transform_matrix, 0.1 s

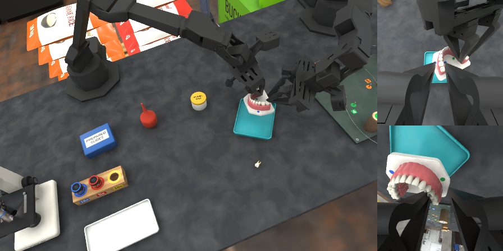R 372 54 82, 13 45 -88, -97 -10 -20, 26. L 443 61 127, -31 -55 -77, -84 54 -4, 16. Camera 824 -175 663, -56 1 -83, 22 97 -13
right matrix: 0.183 -0.974 0.135 0.372 -0.886 -0.104 0.452 0.054 -0.426 -0.202 -0.882 0.082; gripper: 0.026
left matrix: -0.439 -0.842 -0.314 0.443 -0.635 0.538 -0.555 0.061 0.636 -0.045 -0.770 0.127; gripper: 0.016

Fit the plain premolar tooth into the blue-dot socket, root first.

right matrix: 0.169 -0.975 0.146 0.373 -0.883 -0.084 0.461 0.056 -0.437 -0.207 -0.875 0.083; gripper: 0.016
left matrix: -0.444 -0.841 -0.309 0.451 -0.631 0.539 -0.558 0.080 0.636 -0.053 -0.770 0.141
